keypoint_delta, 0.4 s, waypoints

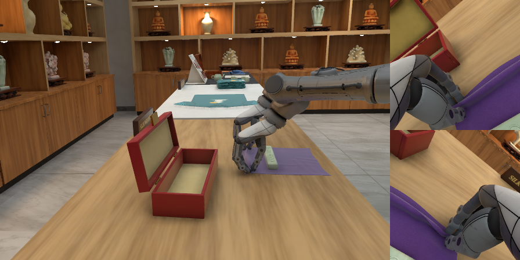R 170 348 1113, -1 100 0, -99 -1 11, 0, tips 17 41 134, 25 57 135, 7 57 135, -11 58 132. L 149 349 911, -1 100 1, 99 1 -11, 5, tips 17 -39 134, 25 -61 135, 6 -60 135, -11 -58 132. Base. Camera 1165, -1 25 97, 100 3 0

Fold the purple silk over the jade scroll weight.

R502503500501500501501500501t501506500i500494499m500494500r500493500 L501502500497500500506500499t500496500i500506500m500506500r500507500 B500500500
